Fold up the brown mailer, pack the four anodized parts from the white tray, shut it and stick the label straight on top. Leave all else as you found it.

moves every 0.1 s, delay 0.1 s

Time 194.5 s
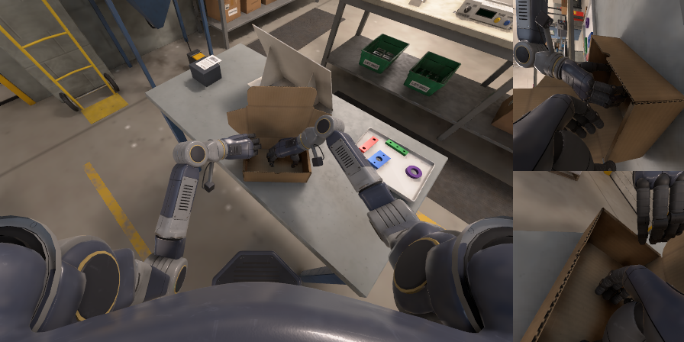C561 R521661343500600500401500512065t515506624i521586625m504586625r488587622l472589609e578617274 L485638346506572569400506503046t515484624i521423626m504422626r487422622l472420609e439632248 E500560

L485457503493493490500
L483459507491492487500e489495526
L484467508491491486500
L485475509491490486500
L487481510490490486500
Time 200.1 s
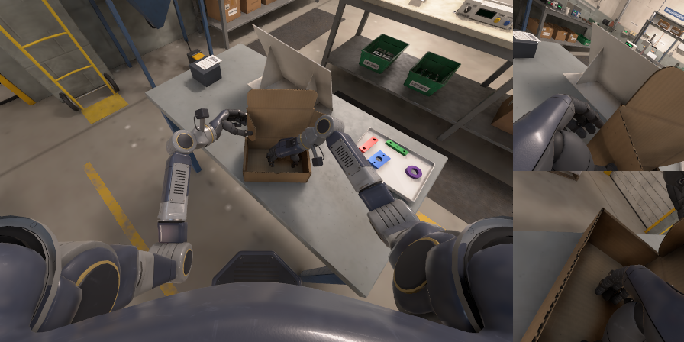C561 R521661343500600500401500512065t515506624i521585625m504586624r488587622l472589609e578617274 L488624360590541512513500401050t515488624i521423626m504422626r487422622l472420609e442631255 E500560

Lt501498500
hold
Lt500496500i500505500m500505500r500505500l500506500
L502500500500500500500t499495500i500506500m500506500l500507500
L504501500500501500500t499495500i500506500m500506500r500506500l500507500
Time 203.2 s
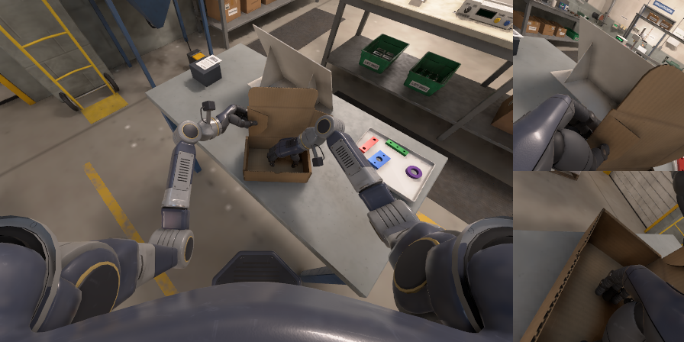C561 R521661343500600500401500513065t515505624i520585625m504585624r488587622l472589609e578617274 L493623365591541505505500400002t515462622i522446625m504444624r488441620l472447609e442629262 E500560

L503501497500499500500t500503500i500497500m500497500r500495501l500496500
L501501495500498500500t500504500i500496500m500496500r500495500l499496500
L500501495500498500500t500514501i500485500m500487500r500488501l500480500
L499500495500498500500t500523501i500477499m500479500r500487501l501475500
L498500496500498500500t501523501i499482499m500483500r500488501
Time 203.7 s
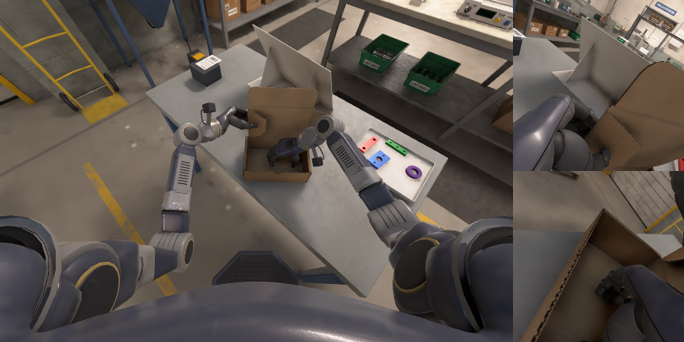C561 R521661343500600500401500513065t515506624i520585625m504586625r488587622l472589609e578617274 L493624363591541506507500400018t515470623i522437626m504436625r488432621l471438610e442630260 E500560

L496500496500498500500t501518500i499493500m500493501r500495500
L495500496500498500500i499501500l500499500
L494500497500498500500i500502500m500502500
L494500497500498500500t501500500
L494500496500498500500t500494501
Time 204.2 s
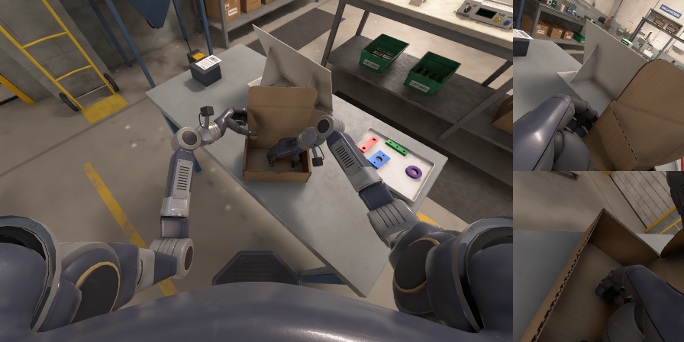C561 R521661343500600500401500513065t515506624i520585625m504586624r488587622l472589609e578617274 L491624362591541510511500401059t515496624i521422625m504422625r488422621l472420609e442631257 E500560

L494500496500498500500t500491501
L492500497500498500500
L490500497500498500500
L489500497500498500500t499497500
L490500498500498500500t500492499i500504500m500502500
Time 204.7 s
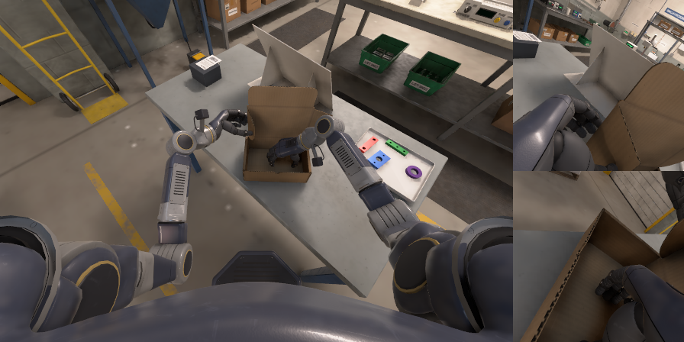C561 R521661344500600500401500513065t515506624i520585625m504586624r488587622l472589609e578617274 L487624360590541513514500401050t516487625i521422625m504422625r488422621l472420609e442631254 E500560

L491500499500498500500t501482497i500510499m500505499
L492500499500498500500t500499500i500499500m500499500
L492500500t499506501
L493500501500499500500
L493500501500498500500
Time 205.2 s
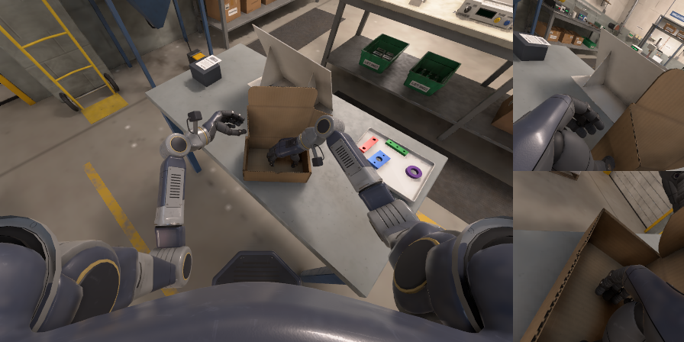C561 R521661344500600500401500513065t515506624i520585625m504586624r488587622l472589609e578617274 L482624360590541516518500402042t515481624i521424625m504423625r488422621l472420609e441632252 E500560

L490500501
L483500503
L478499504
L484500503
hold
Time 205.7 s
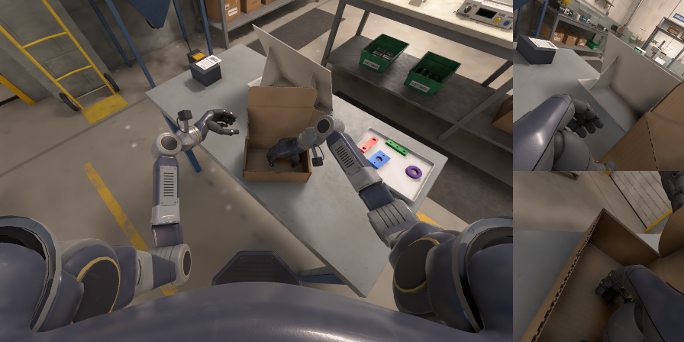C561 R521661344500600500401500513065t515506624i520585625m504586624r488587622l472589609e578617274 L474624361590541518520500402047t515484625i521422625m504422625r488422621l472420609e441631253 E500560

hold
hold
R500499498t500510500i500493500m500496500r500491500l500491500 L499499492501505505500t500508500i500492500m500492500r500492500l500492500
R501488497499500500500t501524499i500487500m500492500 L498499483501510511500t500509500i500491500m500491500r500491500l501493500
R505471496497506503500t502536494i500479498m500488499 L499499479502512513500l501496500
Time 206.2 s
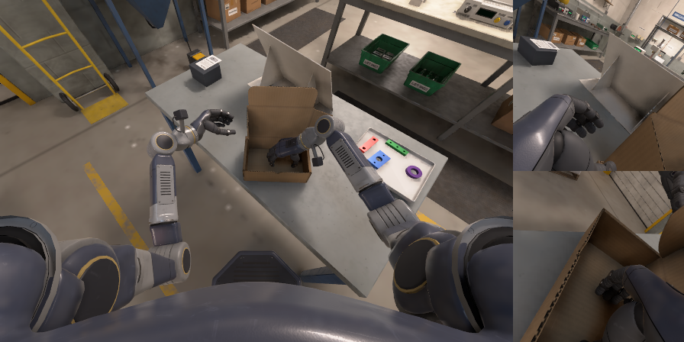C561 R521660343500600500401500512062t515508624i520584625m504585625r488585622l472586610e578617274 L473624360589543515517501401051t515486625i521420625m504420625r488420621l472417610e441631254 E500560

R510458493495513505500t503535490i500479496m500486498 L502499477502512513500l500498500
R516457493493516506500t499487502i501506501m500500501 L505500476502513512500
R520462494492516506500 L507501476501513512500
R516474497494512504500 L505501482501510510500
R507489499497506502500i500504500
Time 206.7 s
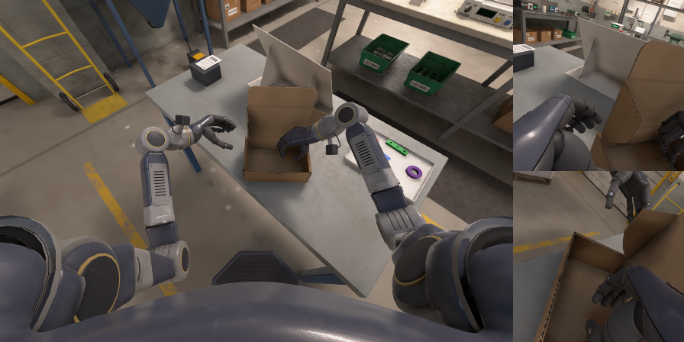C561 R527641340490599491406494534035t515525624i521574625m504576625r488578622l472580609e582617271 L474625347578563498493506400065t515493625i521414625m504413625r488413621l472411609e440631254 E500560

hold
hold
R507489498498505502500 L502500491501504504500
R516479497496510504500 L505501483501508508500
R522475497494514505500 L508502479501511511500
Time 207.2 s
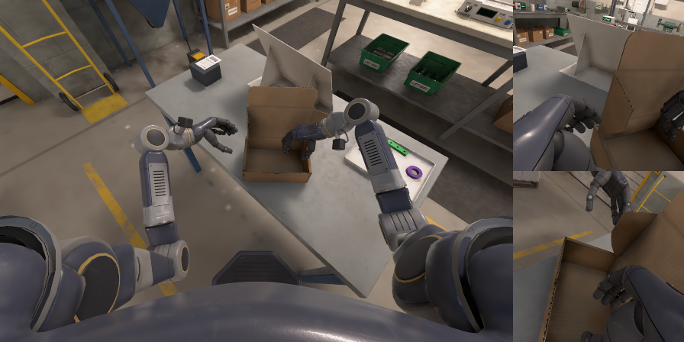C561 R530637340486598488410493542046t515516625i521578625m504577625r488578622l472580609e583617269 L474625344573568494486506401065t515493625i521414625m504413625r488413621l472411609e440631254 E500560

R525474498493516505500 L509502478502512512500
R526474499492516506500 L510502478502512512500
R527475500492516506500 L510504479502512513500
R528478501493516506500 L511505481502513513500
R528480501493516506500 L513502483501512512500
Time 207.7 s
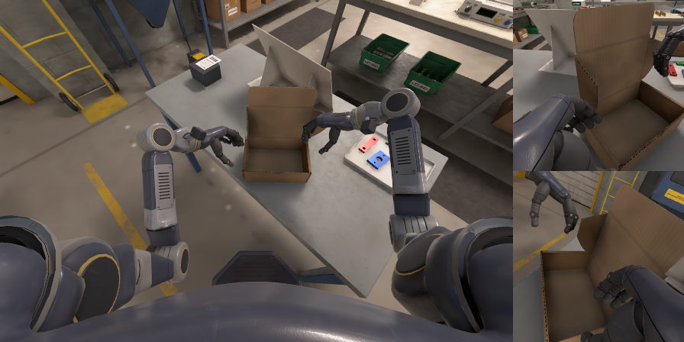C561 R543623339472594482426491567046t515516625i521578625m504577625r488578622l472580609e587615267 L478627332553583483465503407065t515493625i521414625m504413625r488413621l472411609e439631254 E500560

R529482502493516506500 L520484488501507507500
R529484503492516506500e512492498 L526465493501504503500
R530487505492516506500 L529462500504506505500
R531492508493516505500 L529469506507510508500
R532499512493516505500 L526480510508512509500
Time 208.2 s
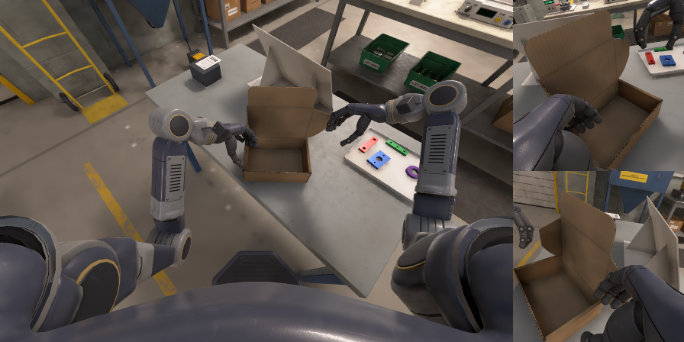C561 R558613341455587480451495587046t515516625i521578625m504577625r488578622l472580609e592612265 L490617328538590479451501413065t515493625i521414625m504413625r488413621l472411609e440628266 E500560

R532505515494516506500 L522490512509513509500
R521505515497515508500 L519501513509513510500
R508502514499514509500 L517509513509513510500
R500502515501515510500 L515519513509512510500
R497505516501515510500 L514529514509512509500
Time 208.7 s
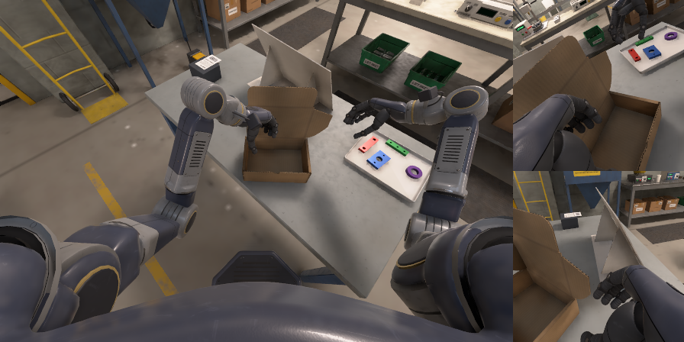C561 R571614349438578488479498598046t515516625i521578625m504577625r488578622l472580609e592612264 L501614335516598488431502428065t515493625i521414625m504413625r488413621l472411609e443621280 E500560

R495507517501515510500 L512540513508511508500
R494508518501515510500 L510548511507509507500
R493508518502515510500 L507552508505505504500
R492508517502515510500 L504552505503502501500
R491509517501515510500 L501548503
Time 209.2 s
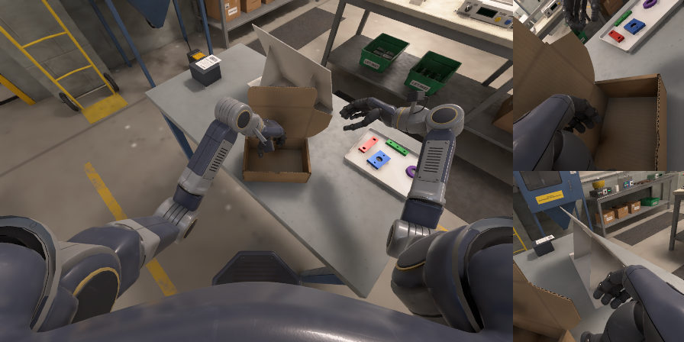C561 R568618360424564509508495600046t515516625i521578625m504577625r488578622l472580609e584619262 L507636342500600499419499441065t515493625i521414625m504413625r488413621l472411609e443623277 E500560

R490509517501515510500e485510493 L500541501
R489509517501515510500 L499530500
R488508516502515510500 L499521499500500500500
R486507513502515510500 L499516499
R486506509501514510500 L499513499
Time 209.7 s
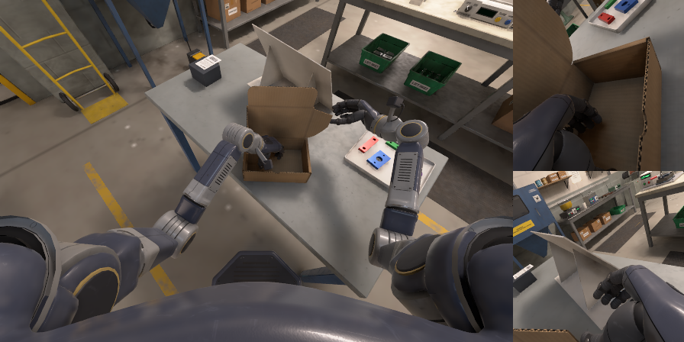C561 R563622371419548533536497593046t515516625i521578625m504577625r488578622l472580609e575625258 L508656343500600500419500442065t515493625i521414625m504413625r488413621l472411609e442626270 E500560

R491503505500508506500 L499512499
L499512499
L499509498
hold
Lt501499500
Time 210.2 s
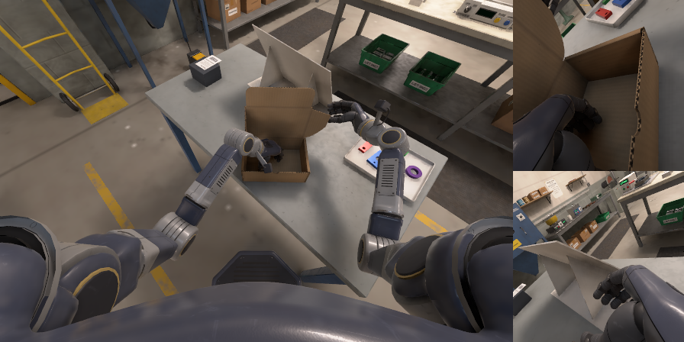C561 R560624375420541543548500588046t515516625i521578625m504577625r488578622l472580609e570627257 L508661344500600501419500442065t515494624i521414625m504414625r488413621l472411609e442627270 E500560

Li500499500m499499501
R499499498 Lt501498500
R497499492 Lm499498501
R495500485500498500500 Li500498500
R494500482500495500500 Lt501497501i500498501
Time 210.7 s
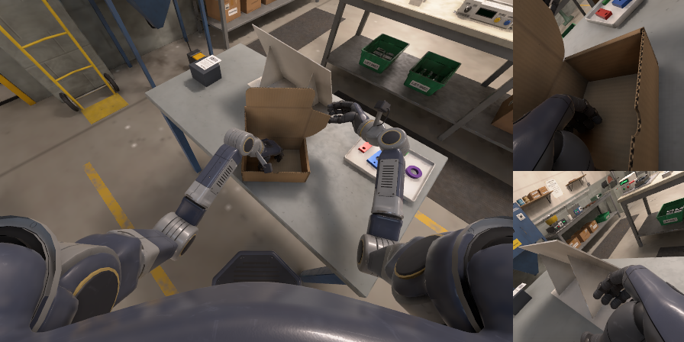C561 R559624373420541543548500588046t515517625i521578625m504577625r488578622l472580609e569628256 L508660344500600501418501442065t515495624i521414625m504414625r488413621l472411609e442627269 E500560

R494499481501493500500 Li500497501
R492499481501492500500t501498500 Lt501497501m500497502
R489500482500492500500 Lt501497500m500497501
R486500484499492500500t501496500 Lt501498500m500499501
R483500487499492500500 Lt501493500i500502500m500501500
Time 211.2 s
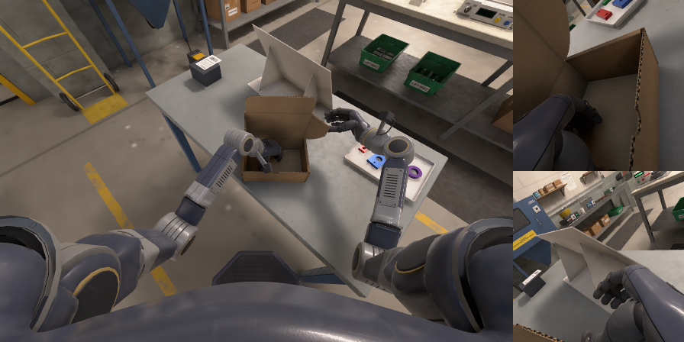C561 R555624363415541534537500593045t515518624i521578625m504577625r488578622l472580609e566629251 L508660344500600501418501442066t515494625i521413626m504414625r488413621l472411609e442627269 E500560

R481500490500493500500 Lt501486500i500506500m500503500
R479499493500494500500t501495500 Lt501483499i500508499m500504499
R479499496500495500500t502495500 Lt501484499i500507499
R480499499500496500500t502494500 Lt501487500i500505500m500501500
R482500501500496500500t503495500 Lt501493500i500502500m500498500
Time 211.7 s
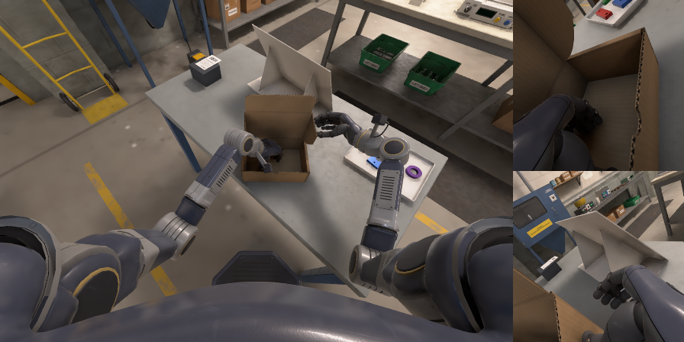C561 R546624358412541523525500597045t514517624i521578625m504577625r488578622l472580609e564630250 L508660344500600500419500442059t515491624i521416625m504417625r488413621l472411609e442627270 E500560

R484500502500497500500t503495500 Lt500496500i500501500
R485500504500497500500 Lt500498500i500499500m500498500
R488500504500498500500t501498500 Lt500499500
R493500502t501500501 Lt501500500
Rt500501501 Li500498500
